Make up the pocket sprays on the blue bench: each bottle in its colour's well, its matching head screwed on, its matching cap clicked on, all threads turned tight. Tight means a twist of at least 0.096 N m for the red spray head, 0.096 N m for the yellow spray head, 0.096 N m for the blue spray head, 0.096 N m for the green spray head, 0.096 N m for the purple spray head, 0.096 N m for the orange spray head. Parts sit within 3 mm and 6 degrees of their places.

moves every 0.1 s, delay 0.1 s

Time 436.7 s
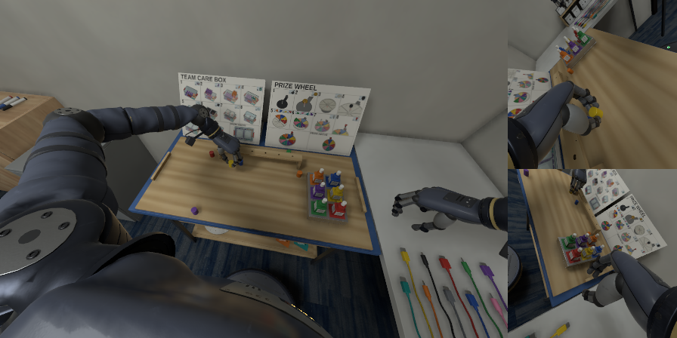C552 R601610294500600500447500585032t515523625i524571626m507570625r490541566l478539559e634551199 L478638365500600500406500533014t515468624i524438625m506438625r490459557l478459551e402563327 E523553

L557489481500500499500e526497516
L556489480e530495517
L556488481
R500500500 L556489481
L557489481
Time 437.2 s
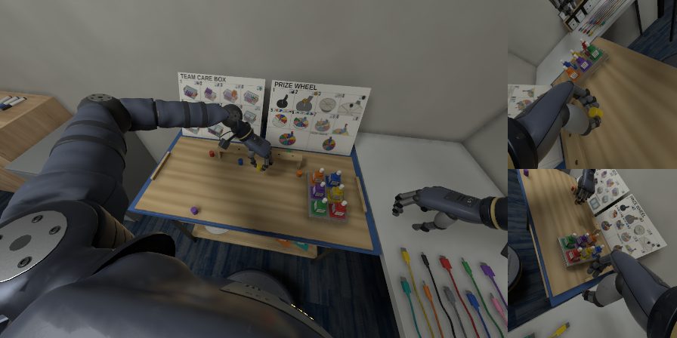C552 R601609294500600500447500585032t515523625i524571626m507570625r490541566l478539559e634551199 L508632355500600500406500533014t515468624i524438625m506438625r490457556l478459551e417560336 E523553

L557489480e544495513
L557488481501500499500e546491511
L556489481t500486496i498508497m500507497e546490508
L556489480e549494505
L556489481500500499500t500487497i499507498e551495502
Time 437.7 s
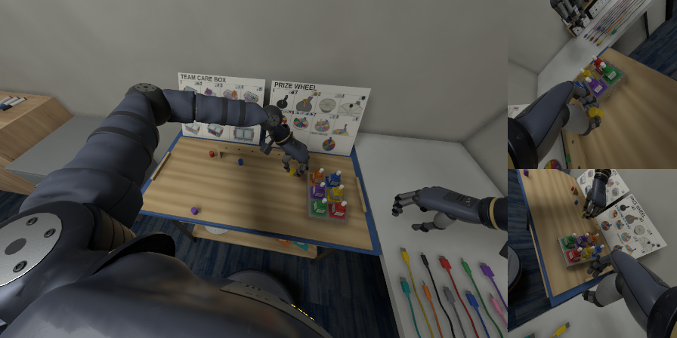C552 R601610294500600500447500585032t515523625i524571626m507570625r490541566l478539559e634551199 L538626345501600500406501533014t515468624i524439625m506438625r490457556l478459551e441557342 E523553

Re500498500 L556488481t501486496i499507498e551494499
L555489481t501484495i499508498m500508497e552494495
R500499500e500497500 L553489482t501486496i499507498m500507498
L544494484501500499500t501485495m500508497
L534496488t501484494i498508497
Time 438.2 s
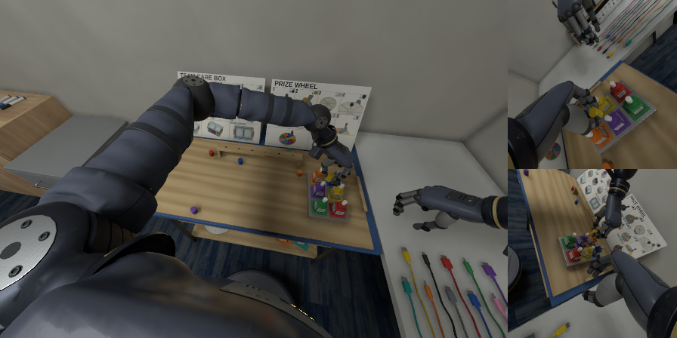C552 R601609294500600500447500585032t515523625i524571626m507570625r490541566l478539559e634550199 L568620335501600500406501534014t515468624i524439625m507438625r490457556l478459551e469553341 E523553

L518505493
L506508499t501490497i499505498m499506497l500499500
L500507501
L499503501t501488496i499506498
Lt500487496m500506498
